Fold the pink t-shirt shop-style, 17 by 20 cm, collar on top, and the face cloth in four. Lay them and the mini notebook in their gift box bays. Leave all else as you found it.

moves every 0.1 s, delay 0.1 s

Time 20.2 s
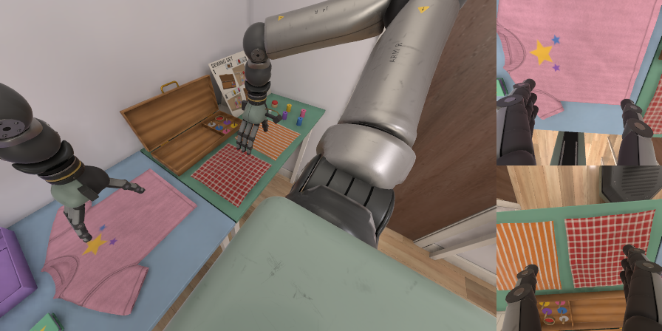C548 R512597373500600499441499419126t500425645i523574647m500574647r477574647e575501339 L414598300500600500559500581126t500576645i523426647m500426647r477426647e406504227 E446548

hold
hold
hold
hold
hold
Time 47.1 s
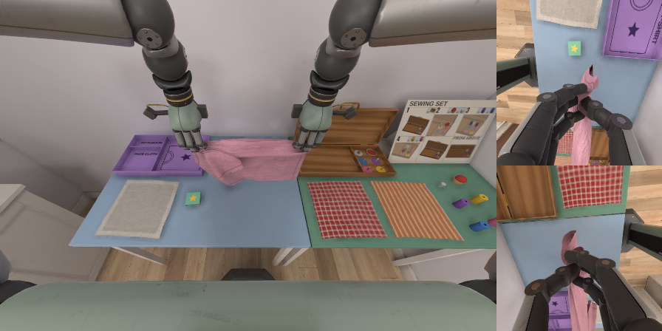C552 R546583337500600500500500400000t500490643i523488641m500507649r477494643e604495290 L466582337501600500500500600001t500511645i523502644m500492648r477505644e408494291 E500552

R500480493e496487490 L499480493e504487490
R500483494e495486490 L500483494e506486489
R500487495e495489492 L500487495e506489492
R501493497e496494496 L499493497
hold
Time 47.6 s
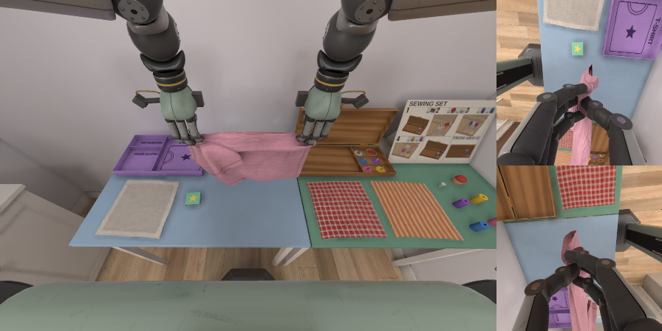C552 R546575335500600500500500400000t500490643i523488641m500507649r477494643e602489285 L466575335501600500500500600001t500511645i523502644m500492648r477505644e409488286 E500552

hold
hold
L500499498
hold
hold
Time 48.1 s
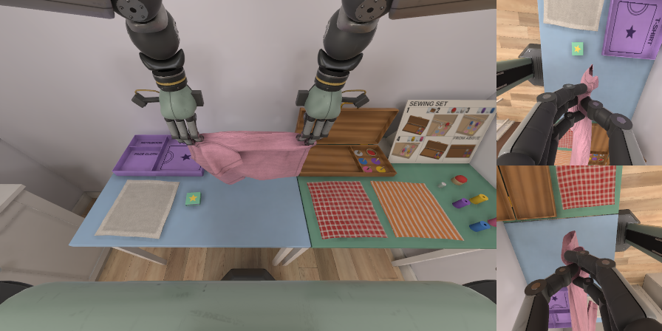C552 R546575335500600500500500400000t500490643i523488641m500507649r477494643e602489285 L466575335501600500500500600001t500511645i523502644m500492648r477505644e409488286 E500552

hold
hold
hold
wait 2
R501503496 L500503496
R503506493 L502507493
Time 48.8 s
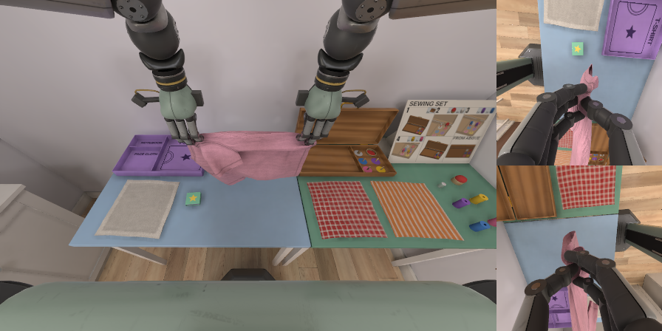C552 R546575334500600500500500400000t500490643i523488641m500507649r477494643e603489285 L466575334501600500500500600001t500511645i523502644m500492648r477505644e409488286 E500552

R504510491 L503510492
R505512491 L504511492
R505514492 L504514492
R504514494 L503514494
R503513497 L502513497
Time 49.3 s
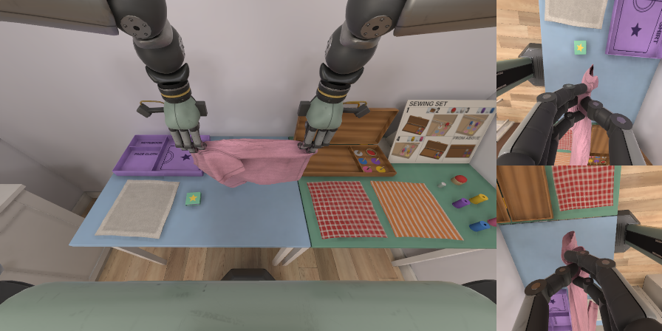C552 R548581331500600500500500400000t500490643i523488641m500507649r477494643e607492285 L468581331500600500500500600001t500511645i523502644m500492648r477505644e408491288 E500552

R501512500 L501512500
R500510505 L500510505
R501509510 L499509509
R501509514 L499509514
R500509517 L499509517
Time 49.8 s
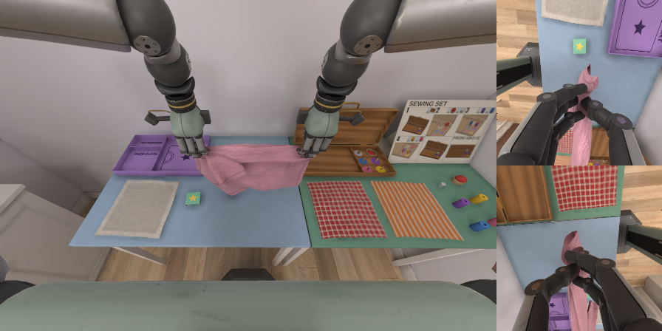C552 R549586333500600500500500400000t500490643i523488641m500507649r477494643e606494288 L468586333501600500500500600001t500511645i523502644m500492648r477505644e409493291 E500552

R500508518 L500508518e512503510
R500508518 L500508518
R500508516 L499508517
R501509515 L499508515
R500509514e490504509 L499509513
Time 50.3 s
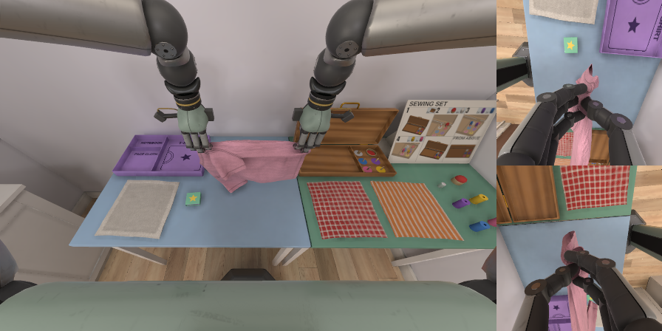C552 R549591343500600500500500400000t500490643i523488641m500507649r477494643e601498294 L468591343501600500500500600001t500511645i523502644m500492648r477505644e414496296 E500552

R500510514 L499510513
R500510513 L499510513
R501510513 L500510513
R501510513 L500510513
R501510513e493512512 L499510513
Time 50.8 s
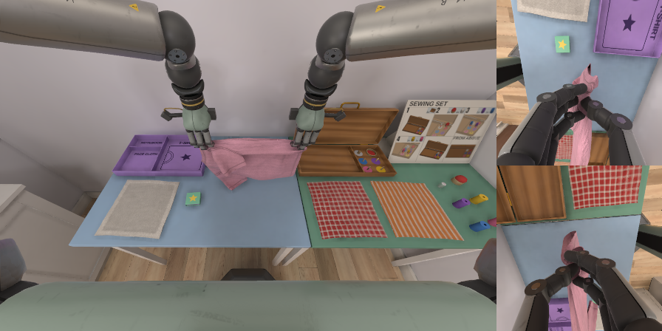C552 R549597351500600500500500400000t500490643i523488641m500507649r477494643e597500298 L468596351501600500500500600001t500511645i523502644m500492648r477505644e418499301 E500552

R500511513e495516513 L499510514
R500511513e494515512 L500511513
R501511513 L500511513e506516512
R501510513 L499510513e505516512
R500510513 L498510513e507513511
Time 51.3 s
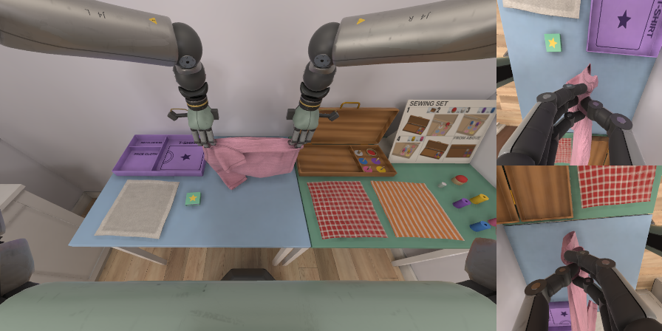C552 R549602358500600500500500400000t500490643i523488641m500507649r477494643e594506303 L468602358500600500500500600001t500511645i523502644m500492648r477505644e421505305 E500552

R500510513 L499510513
R501510513 L499510513
R501510512 L500509513
R500510513e491515510 L500510512
R500511513e493519511 L500510512
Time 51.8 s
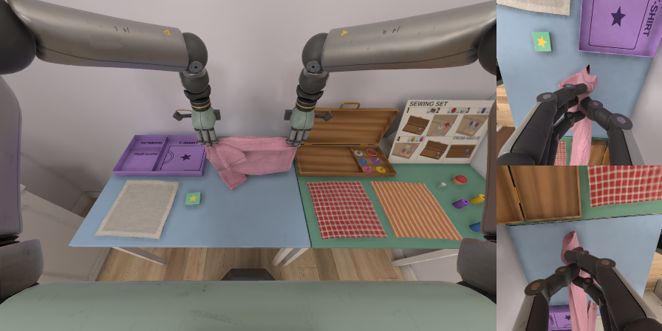C552 R549608365500600500500500400000t500490643i523488641m500507649r477494643e590511307 L468608366500600500500500600001t500511645i523502644m500492648r477505644e425510309 E500552

R501511513 L499510513e509517510
R501510513 L499510513e509517510
R500510513 L499510513e511515509
R500509513 L499509513
R501509512 L499509512
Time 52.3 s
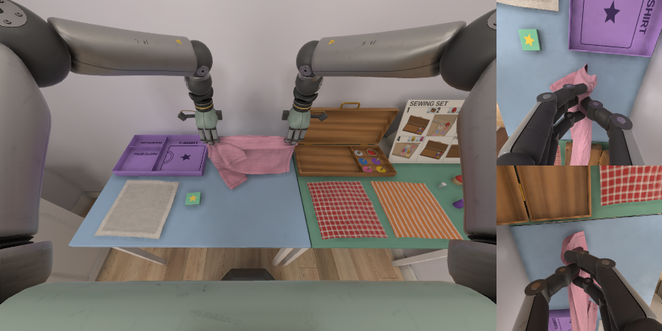C552 R549613373500600500500500400000t500490643i523488640m500507649r477494643e585517311 L468613373500600500500500600001t500511645i523502644m500492648r477505644e430516313 E500552

R501509513 L500509513
R501510513 L500509513
R501510513 L499509513
R500509512e486518508 L500509512e514518507
R500508510e488519508 L499508510e513519507
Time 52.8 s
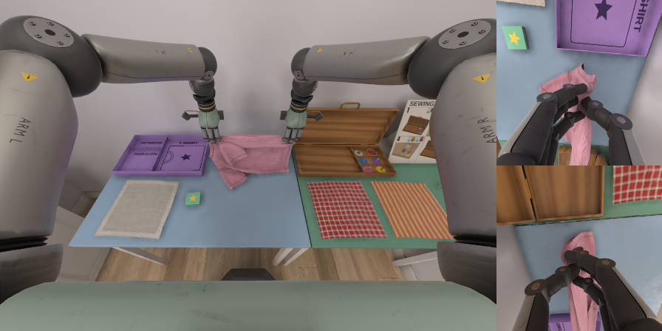C552 R549619380500600500500500400000t500490643i523488640m500507649r477494643e579523315 L468618380500600500500500600001t500511645i523502644m500492648r477505644e436523316 E500552

R501506507 L499506508
R501504505 L500503506
hold
hold
R500499499 L499499499
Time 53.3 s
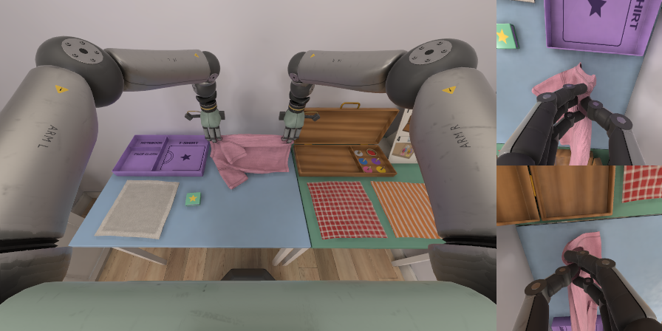C552 R549622384500600500500500400000t500490643i523488640m500507649r477494643e577527316 L468621384500600500500500600001t500511645i523502644m500492648r477505644e439526317 E500552

R500499499
hold
hold
L499499498
hold
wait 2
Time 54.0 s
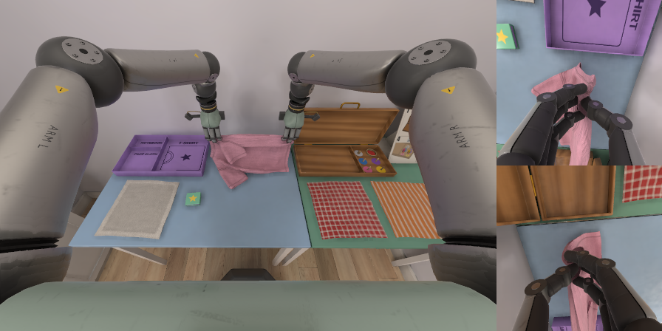C552 R549622384500600500500500400000t500490643i523488640m500507649r477494643e576527316 L468621384500600500500500600001t500511645i523502644m500492648r477505644e439526317 E500552

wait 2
R501500497502500500500 L499500497502500500500
R501501495504500500500 L499501495504500500500
R501501494506500499500 L499502493506500500500
R501502492508500500500 L499502492508500500500
R501503491509501500500 L499503491509500500500
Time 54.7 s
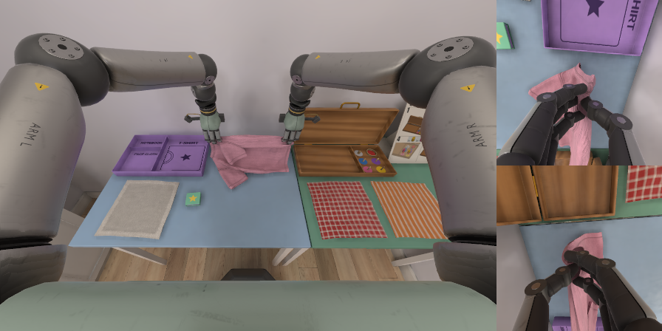C552 R549623382500600508501508400000t500490643i523488640m500507649r477494643e584525314 L468622383500600508500492600001t500511645i523502644m500492648r477505644e431524316 E500552

R501504490510501500500 L499504490510499500500
R500504491511500500500 L500505490511499500500
R500505490511500500500 L499505490510500500500
R500505489511500500500 L499505490510500500500
R501506489510500500500 L499506489510500500500
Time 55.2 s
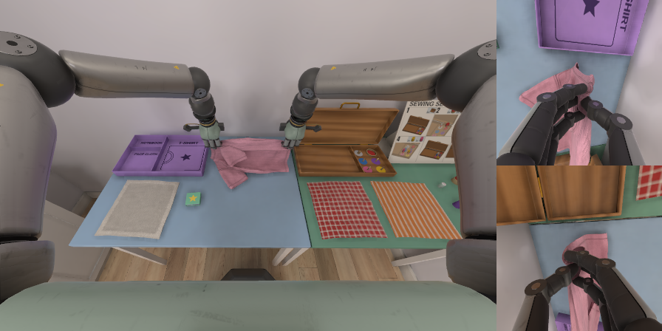C552 R549626378500596527501527404000t500490643i523488640m500507649r477494643e596525310 L468625379500596526500474596001t500511645i523503644m500492648r477505644e419524313 E500552

R501506489509501500500 L499507488510500500500
R500507489508501501500 L499507488509500500500
R500508488507500501500 L500508488507500500500
R501509488507500500500 L500509488506500500500
R501509487507500500500 L500509487506500499500
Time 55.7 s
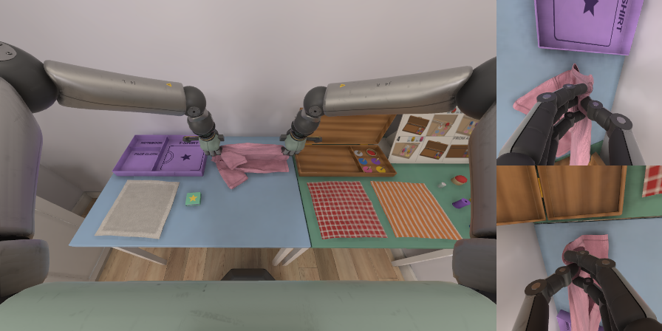C552 R549629374500592539501539408000t500490643i523488640m500507649r477494643e602527308 L468629374500592539500461592001t500511645i523503644m500492648r477505644e414525311 E500552

R500509486507501500500 L499510487507499499500
R500510486506501500500 L499510486507499500500
R500510487506500500500e509514498 L499510486506500500500
R501510487507500500500e511518497 L499510487506500500500i500503499e493513500
R502510486507500500500e509516498 L500511487506500500500t500478487e492519500
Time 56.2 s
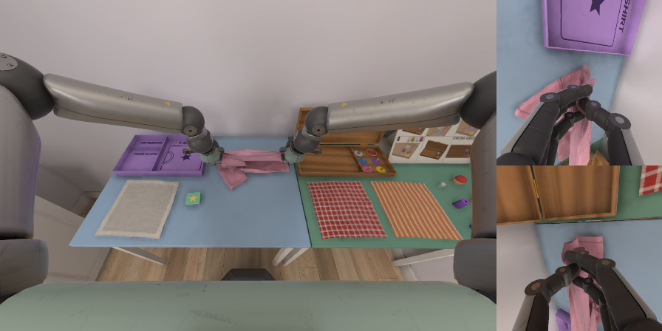C552 R549634368500587550500550413000t500490643i523488640m500507649r477494643e607531307 L468634368500587550500450587000t500507644i523510640m500491649r477505644e411528311 E500552

R501510487506500500500 L500511487506500500500e493517500
R500510488504500500500 L499510487505500500500
R500510488504500500500 L498509488504500500500
R501510487504500500500 L499510487504500500500
R501509487504501500500 L500510488504499500500
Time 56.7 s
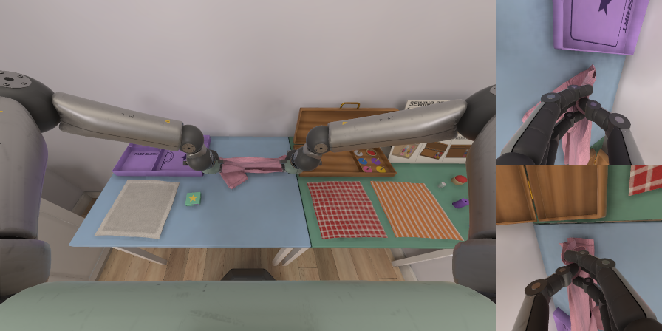C552 R549641361500581558501558419000t500490643i523488640m500507649r477494643e610538306 L468640362500581558500442581000t500507644i523510641m500491649r477505644e408536311 E500552

R501509487504501501500e506516498 L500510488504499500500e498515501
R500510487504500500500e508519496 L499510487504500500500e495519499
R501509488504500500500e507518496 L499509487504500500500e494518499
R500508488 L500508487503500500500e498514501
R501508487502500500500 L500508487502500500500
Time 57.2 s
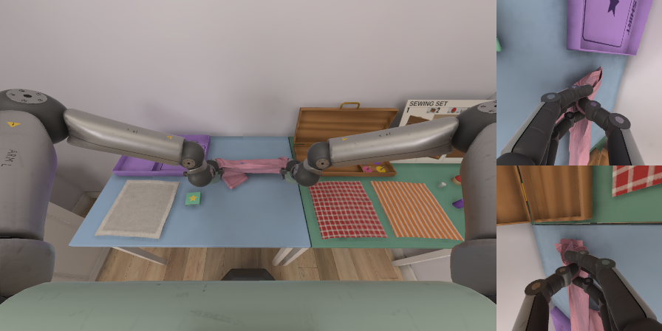C552 R549645356500578563500563422000t500490643i523488640m500507649r477494643e613545305 L468645356500577563500437577000t500507644i523510641m500491649r477505644e406544311 E500552

R501509486 L500508487
R500508487 L499508487
R500507488 L499507488
R500506489e505512496 L500507489
R501505491e507514494 L500506491
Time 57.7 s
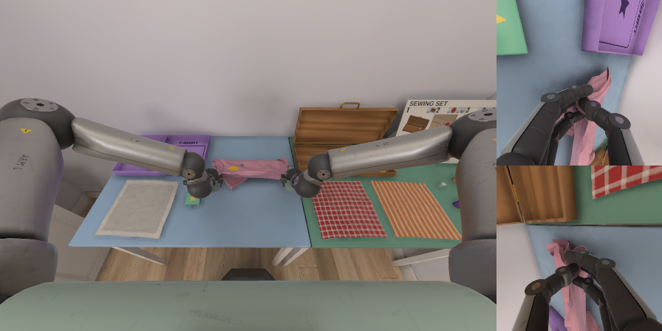C552 R549650350500577564501564423000t500490643i523488640m500507649r477494643e614550304 L468650350500577564500436577000t500507644i523510641m500491649r477505644e407547312 E500552

R501504492e505511495 L500504492
hold
hold
R500499499
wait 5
R500500498 L499500497
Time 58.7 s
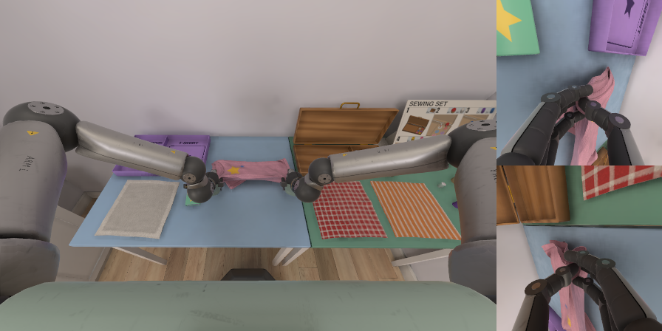C552 R549651348500577564501564423000t500490643i523488640m500507649r477494643e616552303 L468651348500577564500436577000t500507644i523510641m500491649r477505644e407548312 E500552

R500501496 L499502496
R500502494 L499503494
R500503493 L500503493
R501503492 L500503492
R501503492 L500504491
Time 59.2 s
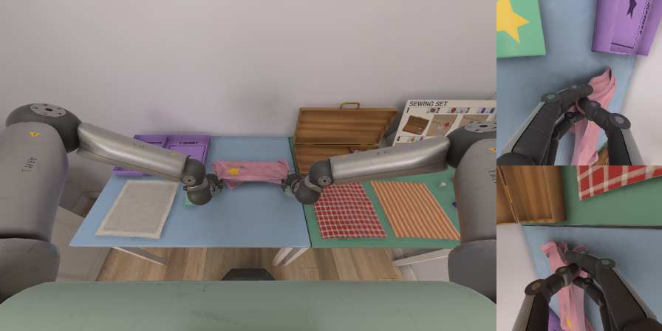C552 R549653346500577564501564423000t500490643i523488640m500507649r477494643e616554302 L468652346500577564500436577000t500507644i523510641m500491649r477505644e407550312 E500552

R500504491 L499504491
R500504490 L499503491
R500503491 L499503491
R500502492 L500503492
R500501493 L499502493
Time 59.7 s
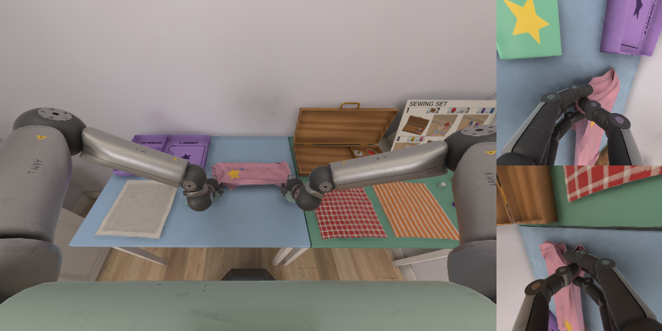C552 R549655342500577564501564423000t500490643i523488640m500507649r477494643e616556302 L468654342500577564500436577000t500507644i523510641m500491649r477505644e408552312 E500552

R500501495 L499501495
R500500497 L499500496
hold
hold
L500499499
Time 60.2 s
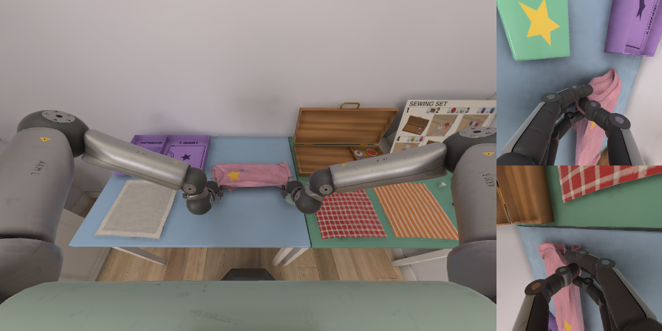C552 R549655341500577564501564423000t500490643i523488640m500507649r477494643e616556302 L468655341500577564500436577000t500507644i523510641m500491649r477505644e408553312 E500552

hold
R500499498
R500499497 L499500497
R500499496501501500500 L499500496
R500500494 L499499494501500500500
R500500492501500501500 L500499492
R501499491502500501500 L499500491502500500500
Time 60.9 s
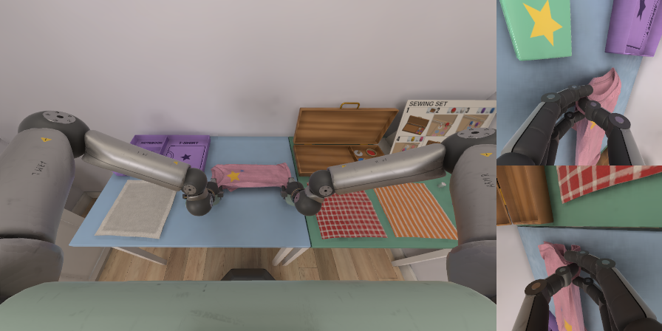C552 R549655339500576565500565424000t500490643i523488640m500507649r477494643e617557301 L468655339500576565500435576000t500507644i523510641m500491649r477505644e408554312 E500552

R501499491 L499500491
R501500491501500500500 L499500491501499500500
R501499492501500500500 L500499492501499500500
R501499494 L500500493
R501500495501501500500 L499500494501500500500
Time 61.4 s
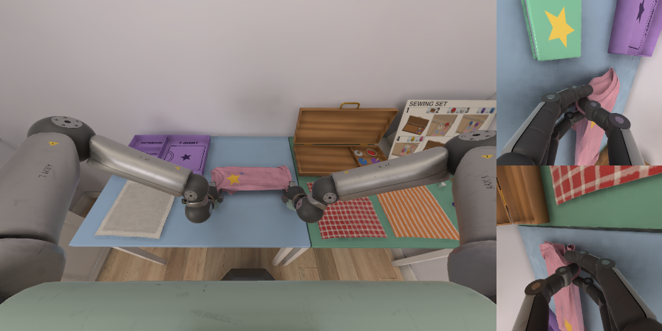C552 R549655335499575566501566425000t500490643i523488640m500507649r477494643e617557301 L468655336500575566500434575000t500507644i523510641m500491649r477505644e409557312 E500552

hold
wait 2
R500499499
hold
hold
R500497501 L499498500499500500500
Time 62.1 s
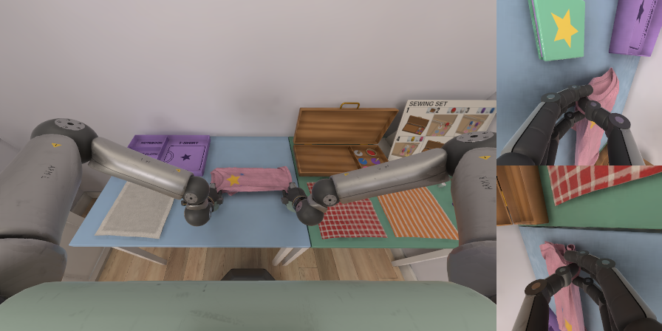C552 R549656335500574567500567426000t500490643i523488640m500507649r477494643e617558301 L468655335500574567500433574000t500507644i523510641m500491649r477505644e409558312 E500552

R500494504499500500500 L499495503e500490501
R500492506498500500500 L499492506498499500500
R501490508498500500500 L500490508497499500500
R501488510497501500500 L500488511497500500500
R501486512497501500500 L499487512497500500500
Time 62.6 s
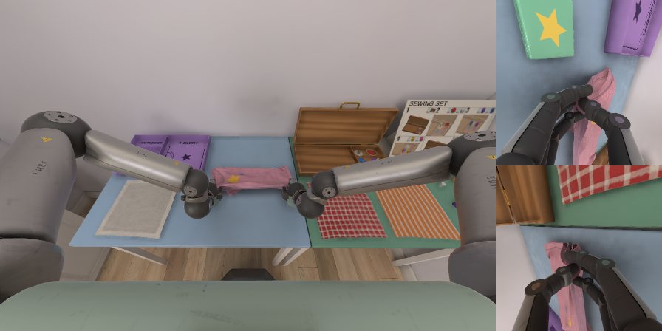C552 R549652339500577564500564423000t500490643i523488640m500507649r477494643e618557300 L468651339500577564500436577000t500507644i523510641m500491649r477505644e408552312 E500552

R500486513496500500500 L498486512497500500500
R500486512496500500500 L499486512496500500500
R500486512495501500500e496485505 L500485512495500500500
R500485513494501500500e495483505 L499486512493500500500
R500485513493500500500 L499486513493499500500
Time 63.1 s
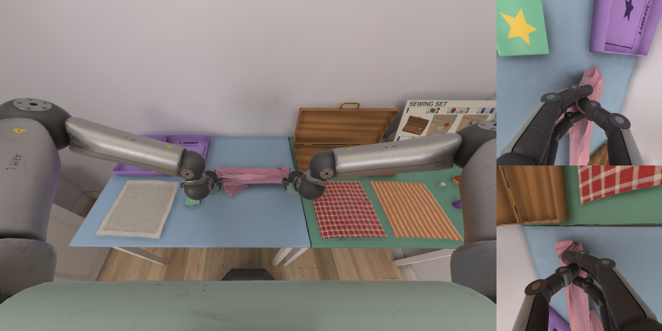C552 R549645346500582557500557418000t500490643i523488640m500507649r477494643e616550302 L468645346500582557500443582000t500507644i523510641m500491649r477505644e405545311 E500552

R500486512493500500500 L499486513493499500500
R500486513493500500500 L499486512493500500500
R500486513493500500500 L499486512493500500500
R500485512493501501500 L499486513493500500500t500478487
R501486512493501500500 L499485513493500500500
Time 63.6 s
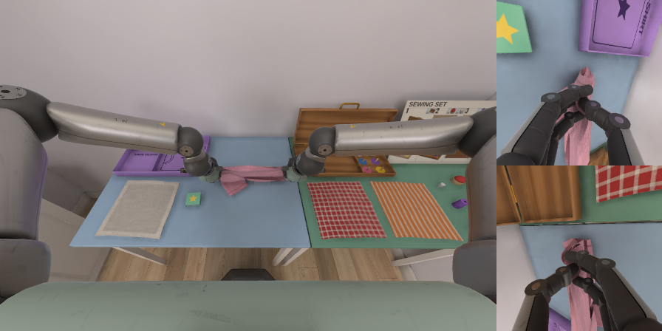C552 R549639353500589546500546411000t500490643i523488640m500507649r477494643e615544303 L468638353500589546500454589000t500507644i523510641m500491649r477505644e404539310 E500552

R500486513493500500500 L499485512493500500500
R500486512493500500500 L499486512493500500500
R500485512493500500500 L499486512493500500500m500522490
R501485512492500500500 L499485512492499500500
R500485512492500500500t500520489 L499485512492499500500
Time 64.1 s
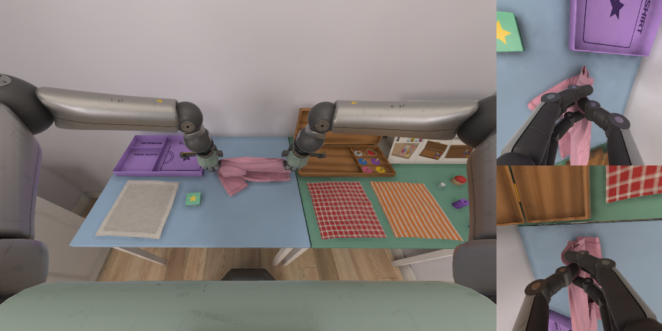C552 R549632359500594534501534406000t500490643i523488640m500508649r477494643e612539305 L468631360500594534500466594000t500506643i523510641m500490649r477505644e406534310 E500552

R500485512493500500500m500478490 L499485512492500500500e511490503
R500486512492501500500 L499485512493500500500
R501486512492501500500e485489507 L499485512493500500500
R500485512493500500500e483485507 L499485512492500500500
R500485512493500500500e479483508 L499486512492500500500
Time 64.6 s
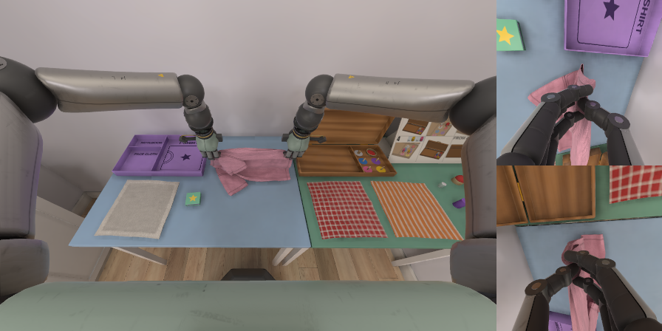C552 R549624366500598520500520402000t500491643i523488640m500508649r477494643e605533308 L468623366500598520500480598000t500506643i523510641m500490649r477504644e411529311 E500552

R501486511493500500500e479483507 L499487511493499500500
R501487510493500500500e479487507 L500487510493499500500e519491505
R500490507494500500500e481491506 L499489507495500500500e518489504
R500491505496500500500e484492505 L499491505496500500500r500508496e515491503
R501494503e490495503 L499494502e511497503
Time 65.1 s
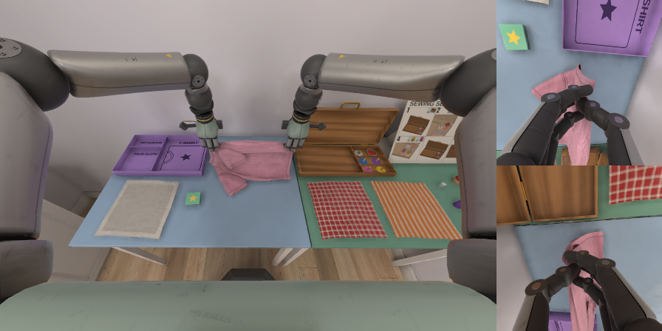C552 R549618371500600509501509400000t500491643i523488640m500508649r477494643e596526310 L468618371500600509500491600000t500506643i523510641m500490649r477504644e419524313 E500552

Le506499502
L499499499
hold
hold
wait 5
R501501496502501500500 L499500496502500500500
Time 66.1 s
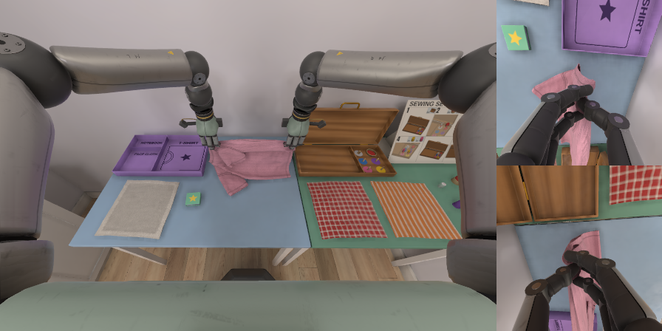C552 R549618372500600509501509400000t500491643i523488640m500508649r477494643e595525311 L468618372500600509500491600000t500506643i523510641m500490649r477504644e420524313 E500552

R501502494504501500500 L499502494504500500500
R501503492506500500500 L499503491506500500500
R501504490508500500500 L499504490508500500500
R501505488509500500500 L499505488509500500500
R501506487510501500500 L499507487510499500500
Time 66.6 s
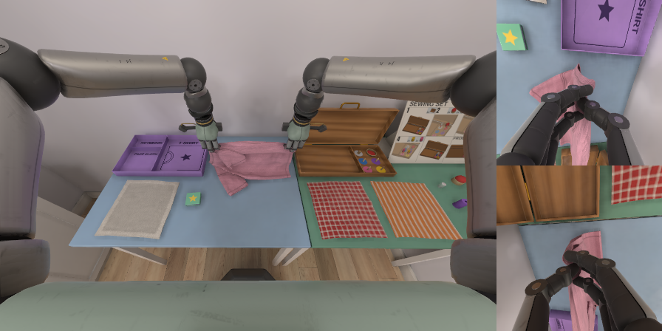C552 R549620369500598519501519402000t500491643i523488640m500508649r477494643e603526308 L468620369500598519500481598000t500506643i523510641m500490649r477504644e413524311 E500552

R500507487511501500500 L499508487510499500500
R500508487511500500500 L499508487510500500500
R501509488509500500500 L499508487509500500500
R501509488507500500500 L499509487508500500500
R501508487506500500500 L499509487507500500500
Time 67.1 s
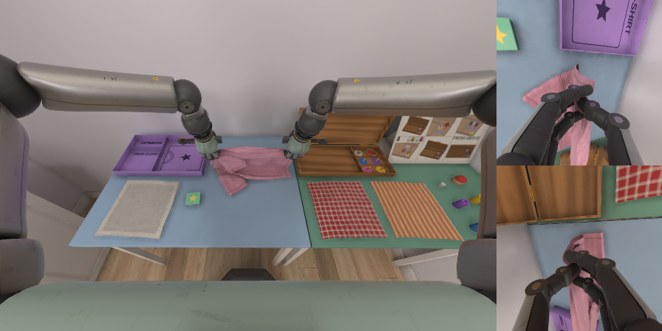C552 R549624363500593536501536407000t500491643i523488640m500508649r477494643e610529304 L468624363500593536500464593000t500505643i523510641m500490649r477504644e407527309 E500552

R501509486506501500500 L499509487506499500500
R500510486506501500500 L499510487506499500500
R500510487507500500500 L499510487506500500500
R501510487507500500500 L499511487506500500500
R501511487506500500500 L499511487506500500500
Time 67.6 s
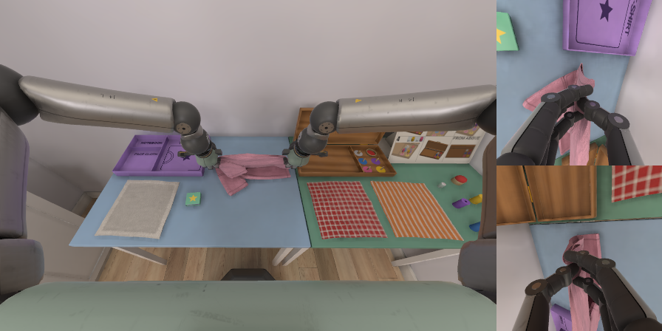C552 R549629358500589545501545411000t500491643i523488640m500508649r477494643e612532303 L468628358500589545500455589000t500505643i523510641m500490649r477504644e405530308 E500552

R500511487506500500500 L499510487506500500500
R500510487506500500500 L499510487506500500500e504505503
R501510487505501500500e501506500 L500510487505499500500e504506503
R501510487504501501500 L500510487504500500500e503508503
R500509487504500500500 L499510487504500500500
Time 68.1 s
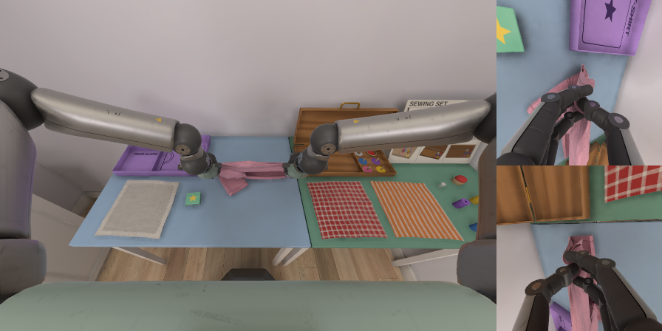C552 R549634352500584554501554416000t500491643i523488640m500508649r477494643e614536303 L468634352500584554500446584000t500505643i523510641m500490649r477504644e405533310 E500552

R501510487504500500500 L499510487504500500500
R500510487503500500500 L499510487503500500500
R501510487503500500500 L499509488503499500500
R500510487504500500500 L499510487503499500500
R500510487504501500500 L500510487504500500500
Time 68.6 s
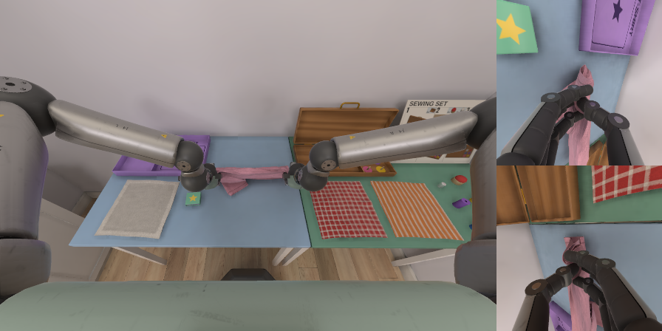C552 R549640345500580560501560420000t500491643i523488640m500508649r477494643e614542304 L468640346500580560499440580000t500505643i523510641m500490649r477504644e408539311 E500552

R500509488503501500500 L500510487504500500500
R500510487503500500500 L499510487503500500500
R500510487503500500500 L499510487502500500500
R501510487e504516497 L499510487502500500500
R501509487502500501500e508518493 L499510488502499500500
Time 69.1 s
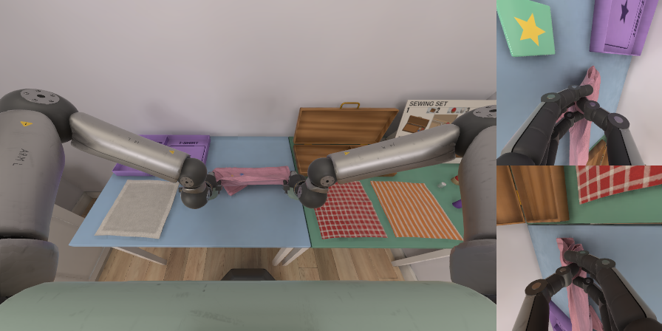C552 R549646340500576565501565424000t500491643i523488640m500508649r477494643e614549304 L468645340501576565500435576000t500505643i523510641m500490649r477504644e410545313 E500552

R501510487e507516493 L500510487
R501510487502501500500e503513498 L500509487501500500500
R500508488e500509500 L499509487502500500500
R499509487501500500500e499506500 L498510487
R500509487 L499510487
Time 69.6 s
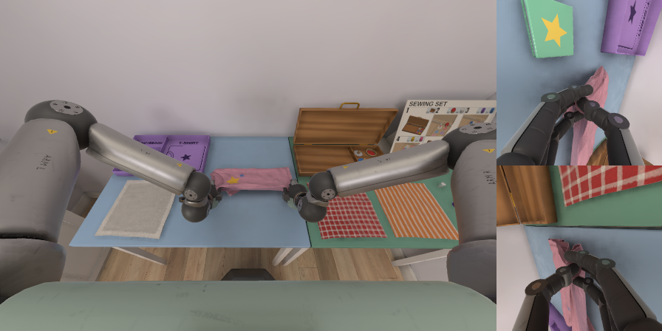C552 R549651334500575567500567425000t500491643i523488640m500508649r477494643e615555303 L468651334500574567500433574000t500505643i523510641m500490649r477504644e414552315 E500552

R500507487 L500508488
R501506488 L500506488e510509502
R500505490 L500505490e509508501
R500503493 L499504492
R500502495
